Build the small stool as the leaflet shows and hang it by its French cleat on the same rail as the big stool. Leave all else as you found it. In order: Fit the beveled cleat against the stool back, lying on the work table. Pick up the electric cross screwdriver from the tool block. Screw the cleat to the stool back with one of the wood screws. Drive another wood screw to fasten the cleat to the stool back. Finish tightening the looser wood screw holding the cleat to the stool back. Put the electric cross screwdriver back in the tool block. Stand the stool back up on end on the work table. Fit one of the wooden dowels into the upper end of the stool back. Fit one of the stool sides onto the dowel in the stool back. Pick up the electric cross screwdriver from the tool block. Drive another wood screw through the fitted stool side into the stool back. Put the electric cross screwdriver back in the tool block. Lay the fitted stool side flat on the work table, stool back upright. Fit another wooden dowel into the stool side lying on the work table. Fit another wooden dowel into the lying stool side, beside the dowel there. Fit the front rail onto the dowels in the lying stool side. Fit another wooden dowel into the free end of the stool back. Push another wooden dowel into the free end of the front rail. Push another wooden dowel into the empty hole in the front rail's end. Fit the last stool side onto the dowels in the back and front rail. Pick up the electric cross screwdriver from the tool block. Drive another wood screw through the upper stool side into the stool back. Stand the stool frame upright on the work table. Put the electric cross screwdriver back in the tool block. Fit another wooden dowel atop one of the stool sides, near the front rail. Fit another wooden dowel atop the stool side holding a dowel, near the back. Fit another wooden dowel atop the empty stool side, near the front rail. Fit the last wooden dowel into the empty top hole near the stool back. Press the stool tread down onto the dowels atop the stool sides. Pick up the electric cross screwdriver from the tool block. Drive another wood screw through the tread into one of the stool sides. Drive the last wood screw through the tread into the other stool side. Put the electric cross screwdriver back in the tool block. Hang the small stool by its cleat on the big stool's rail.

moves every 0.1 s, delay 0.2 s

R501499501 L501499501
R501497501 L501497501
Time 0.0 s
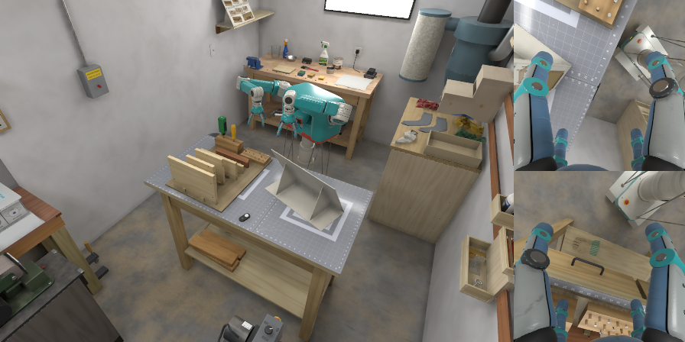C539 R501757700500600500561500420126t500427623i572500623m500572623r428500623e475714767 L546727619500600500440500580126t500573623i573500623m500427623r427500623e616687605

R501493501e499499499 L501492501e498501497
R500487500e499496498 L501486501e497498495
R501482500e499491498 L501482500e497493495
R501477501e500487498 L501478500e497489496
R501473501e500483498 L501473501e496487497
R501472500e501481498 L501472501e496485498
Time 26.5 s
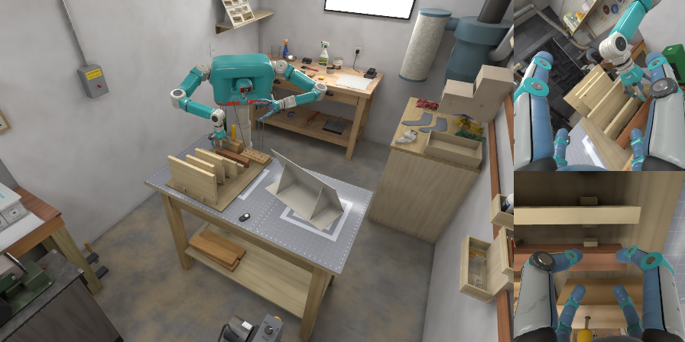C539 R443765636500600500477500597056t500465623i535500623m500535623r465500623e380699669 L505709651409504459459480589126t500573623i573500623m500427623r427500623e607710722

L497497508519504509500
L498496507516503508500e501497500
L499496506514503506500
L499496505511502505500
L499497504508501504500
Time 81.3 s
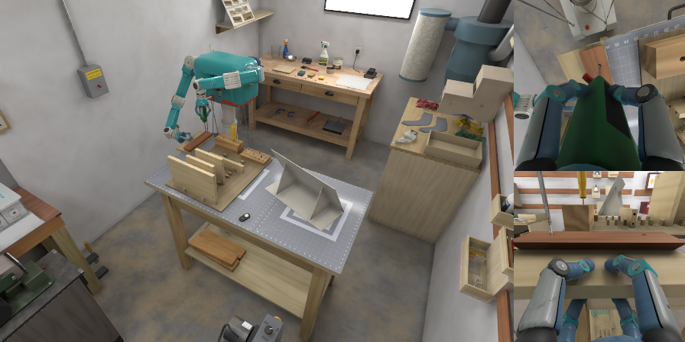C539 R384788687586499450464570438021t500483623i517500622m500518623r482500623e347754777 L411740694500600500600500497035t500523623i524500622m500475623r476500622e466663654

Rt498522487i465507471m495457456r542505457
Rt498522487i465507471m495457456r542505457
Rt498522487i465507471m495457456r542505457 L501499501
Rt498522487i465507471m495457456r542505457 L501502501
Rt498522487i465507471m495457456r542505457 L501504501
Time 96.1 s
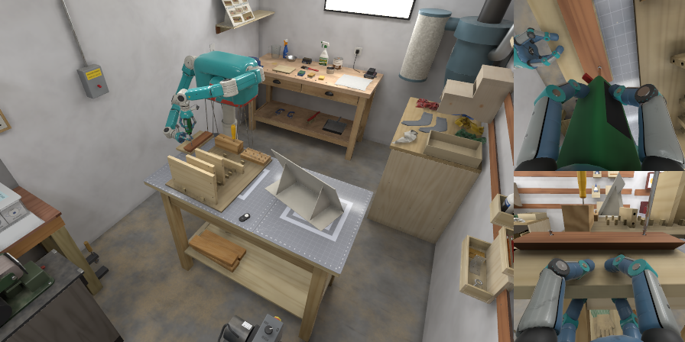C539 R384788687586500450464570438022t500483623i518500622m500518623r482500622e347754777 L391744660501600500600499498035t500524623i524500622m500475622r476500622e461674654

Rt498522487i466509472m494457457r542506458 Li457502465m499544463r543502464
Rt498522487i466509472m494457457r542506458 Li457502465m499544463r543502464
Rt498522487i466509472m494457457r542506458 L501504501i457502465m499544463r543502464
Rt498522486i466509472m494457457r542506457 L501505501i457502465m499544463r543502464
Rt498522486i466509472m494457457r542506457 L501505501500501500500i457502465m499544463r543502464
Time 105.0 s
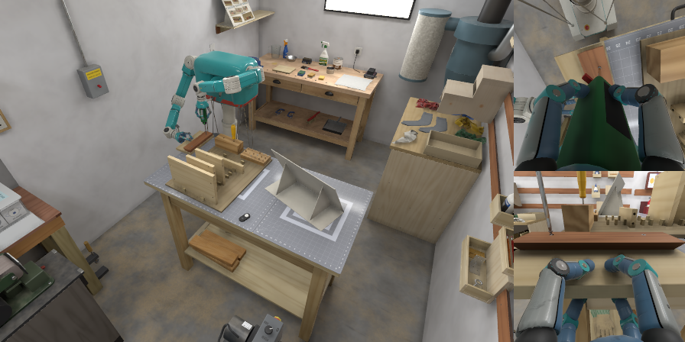C539 R384788687586500450464570438022t500483622i518500622m500518623r482500622e347754777 L410744694501600500600499498035t500523622i524500622m500475622r476500622e465669653

Rt498522487i466509472m493457458r542506458
Rt498522487i466509472m493457458r542506458
Rt498522486i466509472m493457458r542506458 L501508500
Rt498522486i466509472m493457458r542506458 L501509501
Rt498522486i466509472m493457458r542506458
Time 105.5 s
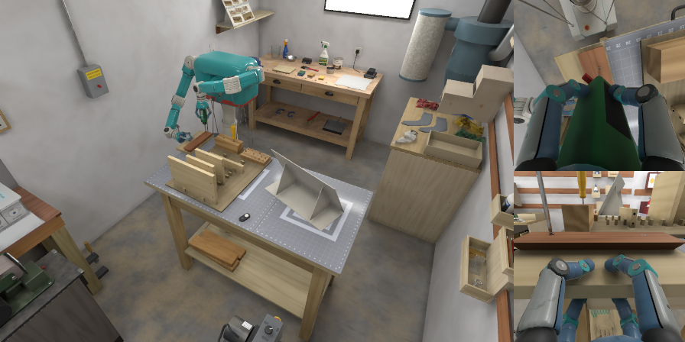C539 R384788687586500450464570438022t500483622i518500622m500518623r482500622e347754777 L410745694501600500600499498035t500523622i524500622m500475622r476500622e465669653

Rt498522486i466509472m493457458r542506458
Rt498522486i466509472m493457458r542506458
Rt498522486i466509472m493457458r542506458 L501508500
Rt498522486i466509472m493457458r542506458 L501509500
Rt498522486i466509472m493457458r542506458
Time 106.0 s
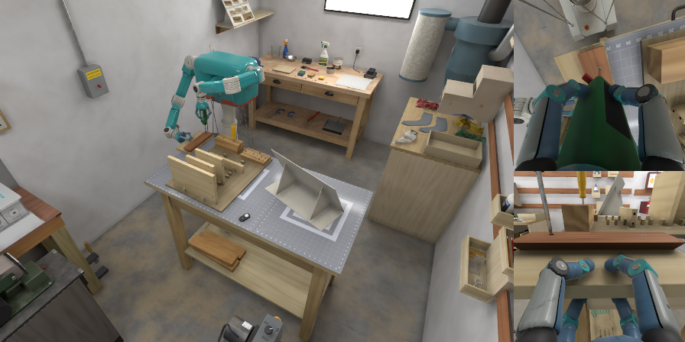C539 R384788687586500450464570438022t500483622i518500622m500518623r482500622e347754777 L410745694501600500600499498035t500523622i524500622m500475622r476500622e465669653

Rt498522486i466509472m493457458r542506458
Rt498522486i466509472m493457458r542506458
Rt498522486i466509472m493457458r542506458 L502509500
Rt498522486i466509472m493457458r542506458
Rt498522486i466509472m493457458r542506458
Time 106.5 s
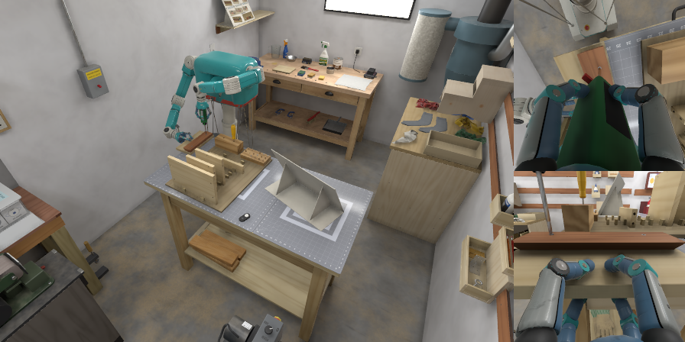C539 R384788687586500450464570438022t500483622i518500622m500518623r482500622e347754777 L410746694501600500600499498035t500523622i524500622m500475622r476500622e465670653

Rt498522486i466509472m493457458r542506458 L501509501
Rt498522486i466509472m493457458r542506458
Rt498522486i466509472m493457458r542506458
Rt498522486i466509472m493457458r542506458
Rt498522486i466509472m493457458r542506458
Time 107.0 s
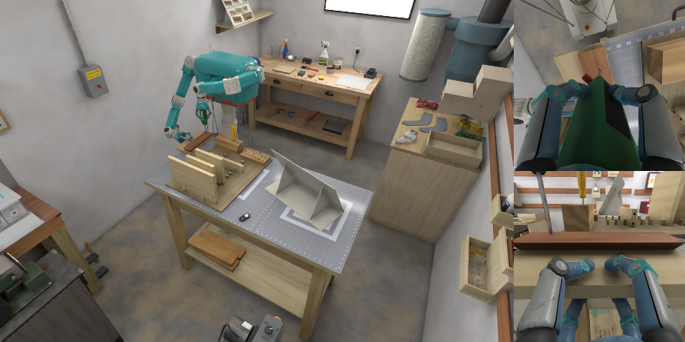C539 R384788687586500450464570438022t500483622i518500622m500518623r482500622e347754777 L410746694501600500600499499035t500523622i524500622m500475622r476500622e465670653

Rt498522486i466509472m493457458r542506458
Rt498522486i466509472m493457458r542506458
Rt498522486i466509472m493457458r542506458
Rt498522486i466509472m493457458r542506458 L501509500
Rt498522486i466509472m493457458r542506458
Rt498522486i466509472m493457458r542506458
Rt498522486i466509472m493457458r542506458
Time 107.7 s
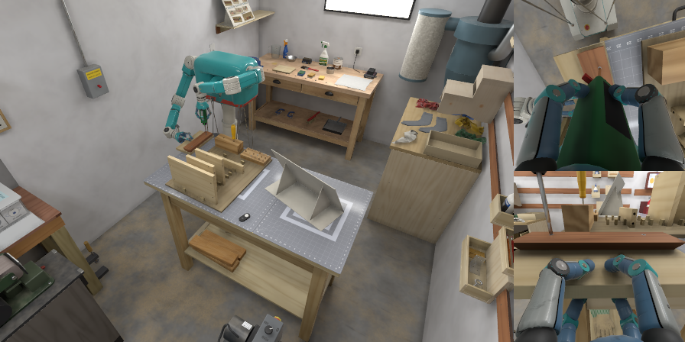C539 R384788687586500450464570438022t500483622i518500622m500518623r482500622e347754777 L410746694501600500600499499035t500523622i524500622m500475622r476500622e465670653

Rt498522486i466509472m493457458r542506458
Rt498522486i466509472m493457458r542506458
Rt498522486i466509472m493457458r542506458
Rt498522486i466509472m493457458r542506458
Rt498522486i466509472m493457458r542506458
Rt498522486i466509472m493457458r542506458
Rt498522486i466509472m493457458r542506458
Rt498522486i466509472m493457458r542506458
Rt498522486i466509472m493457458r542506458 L502508501
Rt498522486i466509472m493457458r542506458 L502501501
Rt498522486i466509472m493457458r542506458 L502493500
Rt498522486i466509472m493457458r542506458 L508481494500505501500
Rt498522486i466509472m493457458r542506458 L517471488500508501500
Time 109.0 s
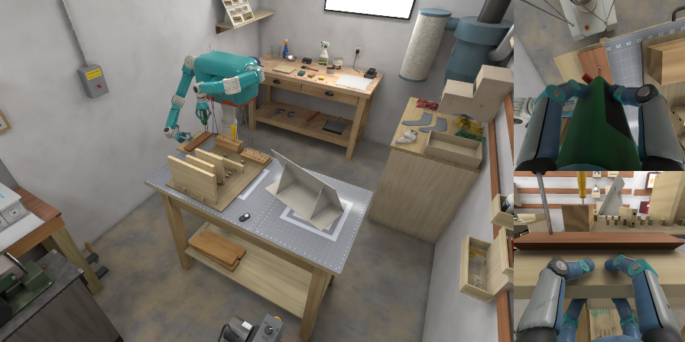C539 R384788687586500450464570438022t500483622i518500622m500518623r482500622e347754777 L411746694501600500600499499035t500523622i524500622m500475622r476500622e465670653

Rt498522486i466509472m493457458r542506458 L528470480499512500500
Rt498522486i466509472m493457458r542506458 L536474473499515500500
Rt498522486i466509472m493457458r542506458 L539476470500516500500
R501496500t498522486i466509472m493457458r542506458 L540477470500516499500e553487494
R501483501499500500500t498522486i466509472m493457458r542506458 L539477470500516499500e554488498
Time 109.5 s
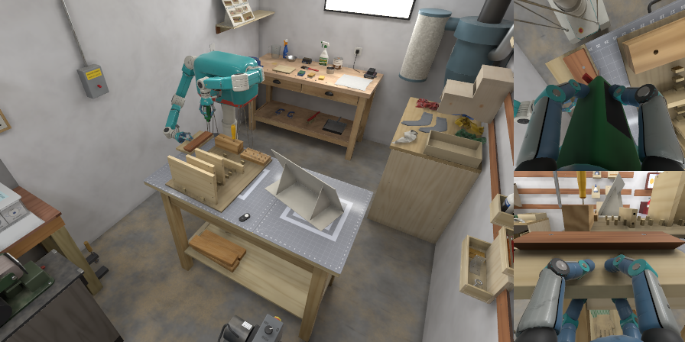C539 R384788687586499450464570438021t500483622i518500622m500518623r482500623e347754777 L421734686500600500598500482035t500523622i524500622m500475622r476500622e481663648

R502468501496500502500t498522486i466509472m493457458r542506458 L538478471500516499500e553492501
R504462500489500506500t498522486i466509472m493457458r542506458 L530488478500513500500e541499502
R507464499481500510500t498522486i466509472m493457458r542506458 L520500487499508500500e525503501
R508468499477500513500t498522486i466509472m493457458r542506458 L509504494499504499500e510502500
R507469499476500513500t498522486i466509472m493457458r542506458 L502501498
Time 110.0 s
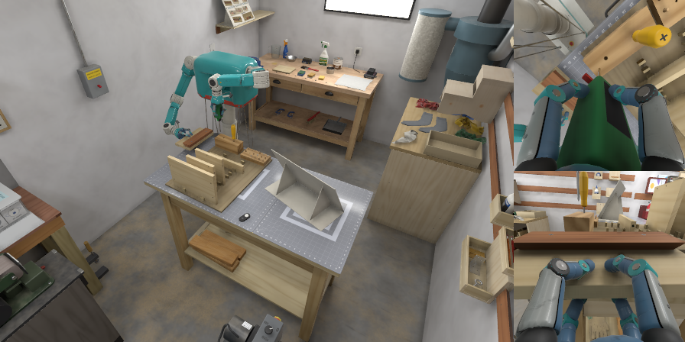C539 R385778686586500449461564433022t500483622i518500622m500518623r482500622e343754782 L441724670500600500589500455035t500523622i524500622m500475622r476500622e509659647

R507470500476501513500t498522486i466509472m493457458r542506458 L500499501500500500500
R508471500476501513500t498522486i466509472m493457458r542506458
R509474500476500513500t498522486i466509472m493457458r542506458
R509476500476500513500t498522486i466509472m493457458r542506458
R508479500476501513500t498522486i466509472m493457458r542506458
